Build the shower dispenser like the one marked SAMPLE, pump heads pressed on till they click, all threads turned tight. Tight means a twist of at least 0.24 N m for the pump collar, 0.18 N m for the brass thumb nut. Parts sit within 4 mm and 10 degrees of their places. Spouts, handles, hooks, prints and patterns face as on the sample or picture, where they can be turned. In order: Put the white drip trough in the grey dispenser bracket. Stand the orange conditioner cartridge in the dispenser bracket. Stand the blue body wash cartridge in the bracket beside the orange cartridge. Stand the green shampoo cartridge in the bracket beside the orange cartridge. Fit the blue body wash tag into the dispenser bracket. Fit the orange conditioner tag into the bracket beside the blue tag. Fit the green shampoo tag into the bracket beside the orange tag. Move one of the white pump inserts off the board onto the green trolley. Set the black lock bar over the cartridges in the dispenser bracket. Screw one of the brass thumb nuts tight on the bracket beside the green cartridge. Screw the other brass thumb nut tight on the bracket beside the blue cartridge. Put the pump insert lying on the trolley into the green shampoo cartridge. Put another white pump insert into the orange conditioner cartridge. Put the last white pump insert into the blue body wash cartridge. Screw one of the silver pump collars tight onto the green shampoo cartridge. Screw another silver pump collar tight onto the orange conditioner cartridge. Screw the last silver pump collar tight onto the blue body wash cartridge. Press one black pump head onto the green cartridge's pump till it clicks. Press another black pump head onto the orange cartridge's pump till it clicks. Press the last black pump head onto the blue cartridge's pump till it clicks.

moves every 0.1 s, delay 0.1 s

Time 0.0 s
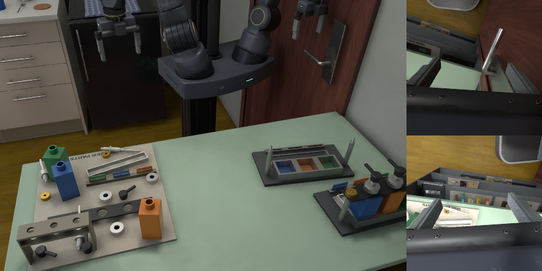C538 R433631520500600500587500549110e454556593 L599631566500600500587500549110e588554641

hold
R507498501
R517497501
R530495501
R541492502
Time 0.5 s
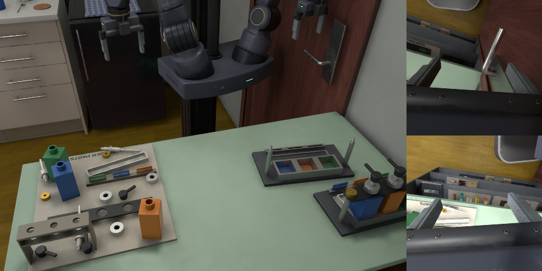C538 R437630520500600500587500549110e454557594 L599631566500600500587500549110e588554641

R548491502
R551491502
R553491502
R553490502
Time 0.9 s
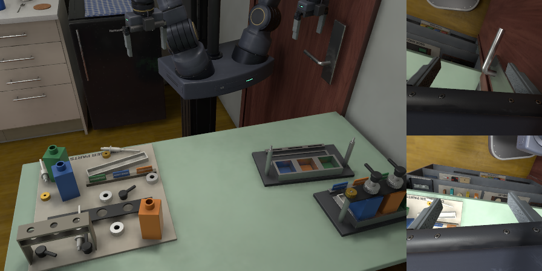C538 R460626520499600500587501549110e453558598 L599631566500600500587500549110e588554641

R552491502
R551491501
R544492501
R534494501
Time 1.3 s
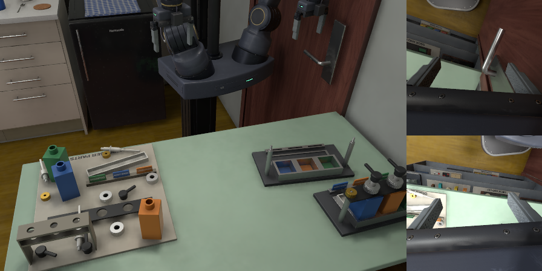C538 R481622521499600500587501549110e451557593 L599631566500600500587500549110e588554641

R521496501
R509498501
hold
R500500500
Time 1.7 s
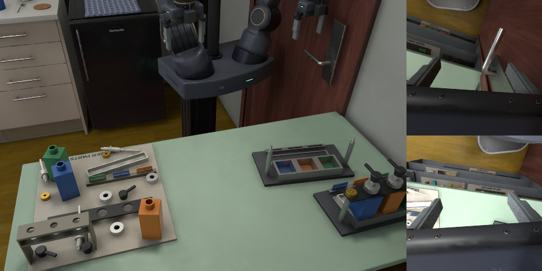C538 R486622521500600500587500549110e451557590 L599631566500600500587500549110e588554641

hold
B500500498
B502499493
B503498487
B505497480
B506496473
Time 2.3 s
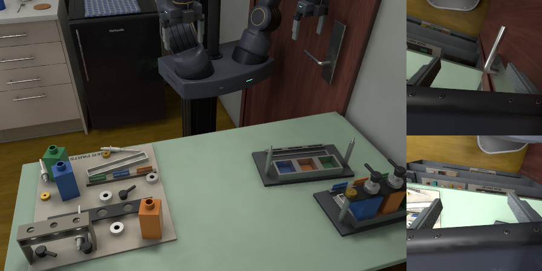C538 R484622521500600500588500547110e450557591 L598631563500600500588500547110e589554637

B508494465
B509493458
B510492454
B512492448
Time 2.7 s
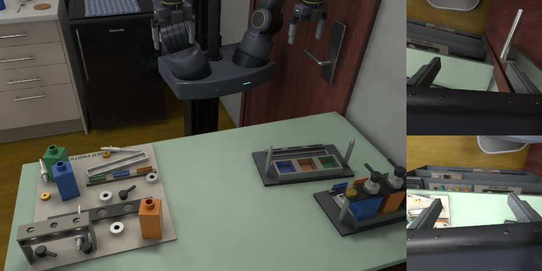C538 R474622521500600500593500537110e448557594 L592631550500600500593500537110e591554624

B513491443
B514490436
B515488432
B516488428
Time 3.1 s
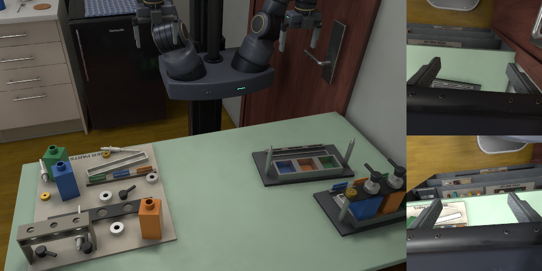C538 R461622522500600500597500523110e446557598 L582631534500600500597500523110e591554609

B517487424
B517487422
B518486418
L500499501 B518486415
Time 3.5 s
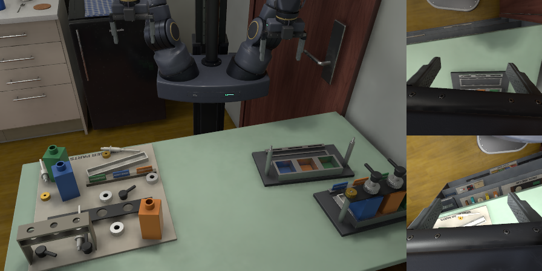C538 R439622529500600500600500499110e443557607 L559631510500600500600500498110e586554578

B519485413
B519485412
B520485411
B519485411
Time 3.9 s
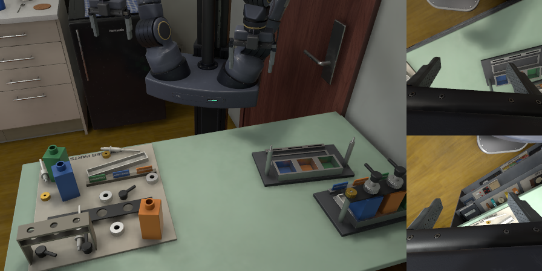C538 R421622539500600500597500477110e442557614 L534631495500600500597500477110e577554558

B519485413
B519485415
B519486416
B518487418
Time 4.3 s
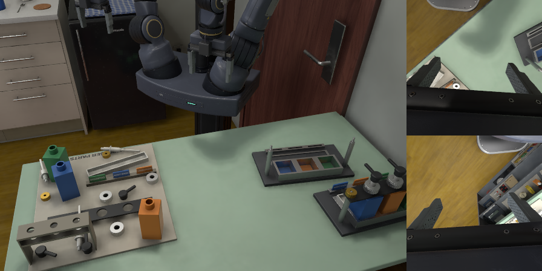C538 R402622558500600500587500450110e445557625 L498631483500600500586500450110e555554529

B517487421
B516487424
B515488429
B515489432
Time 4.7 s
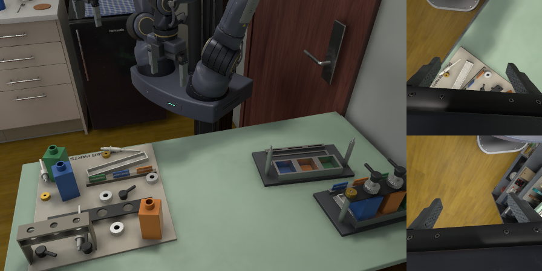C538 R392622576500600500573500431110e448557632 L468631482500600500573500431110e534554514

B514490437
B513490441
B512491447
B511492454
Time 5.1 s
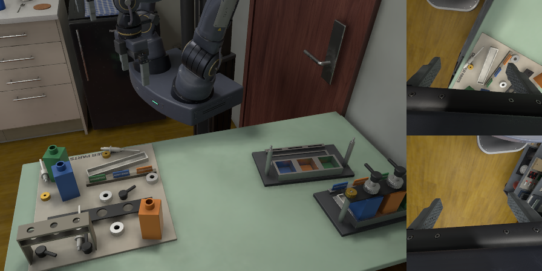C538 R387622592500600500559500419110e452557636 L445631486500600500559500419110e516554505

B509494459
B507495466
B506496472
B505496479
